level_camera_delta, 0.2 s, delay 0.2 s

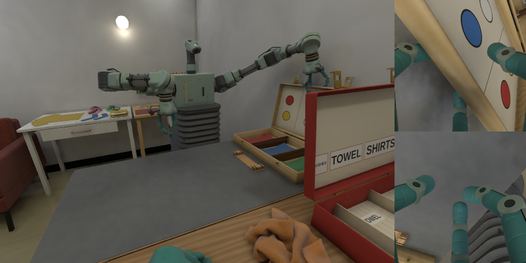R -148 294 825, 0 100 0, -35 0 94, 26, tips 0 -39 147, 11 6 147, -11 6 147. L 635 135 1004, 29 96 5, -89 29 -34, 66, tips 0 41 147, 35 -21 147, -35 -20 147. Base. Camera 484, -1 34 94, 100 3 0

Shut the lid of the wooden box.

R500500500500500500499t500500500i500500500m501500500 L460497484500500500499t500500500i501502500m500500500 B500500500
